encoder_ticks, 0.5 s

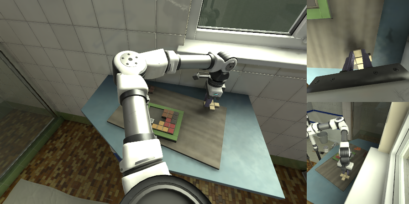R joints -32 105 97 96 76 82 25, 753 -145 66, 0 1 -100, 100 6 0, 23. Torso joints 543. Base. Camera 248 17 555, 67 15 -73, 21 -98 0
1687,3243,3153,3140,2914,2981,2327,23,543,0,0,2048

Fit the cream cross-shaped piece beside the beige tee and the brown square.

1468,3268,3097,3307,2897,2984,2423,15,543,0,0,2048
